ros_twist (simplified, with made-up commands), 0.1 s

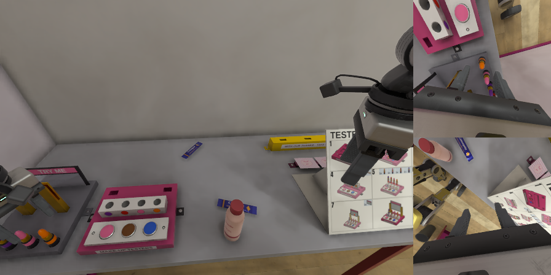R 320 -310 253, 0 0 -100, 79 -62 0, 56. L 355 351 118, 0 0 -100, -84 54 0, 54. Base. Camera 126 -10 494, 79 -9 -60, -12 -99 0

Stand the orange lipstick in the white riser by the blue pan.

right_twist: {linear: {x: 0.000, y: 0.000, z: 0.000}, angular: {x: 0.00, y: 0.00, z: 0.00}}
right_gripper: {position: 0.056}
left_twist: {linear: {x: -0.002, y: 0.000, z: -0.007}, angular: {x: 0.00, y: 0.00, z: 0.00}}
left_gripper: {position: 0.054}
cmd_vel: {linear: {x: 0.000, y: 0.000}, angular: {z: 0.00}}
